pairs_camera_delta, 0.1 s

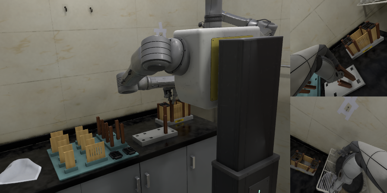R 376 -327 1638, 5 97 25, -39 -21 90, 104, tips 9 -10 133, 25 112 135, 7 113 135, -11 113 131. L 167 34 1499, 5 96 26, 51 20 -84, 4, tips 16 -37 134, 17 -65 135, 7 -49 67, -11 -47 60. Base. Camera 647, -5 -97 -25

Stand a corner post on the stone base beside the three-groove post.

R: position x=+0 y=+0 z=+0 | L: position x=+3 y=+43 z=+11 rotation rx=+0.1 ry=+0.2 rz=-0.4 grip=-4 thumb thumb_x=+0 thumb_y=-13 thumb_z=-4 index index_x=+2 index_y=+14 index_z=-5 middle middle_x=+0 middle_y=+0 middle_z=+0 ring ring_x=+0 ring_y=+0 ring_z=+0 | base forward=+0 left=+0 turn_left=+0.0
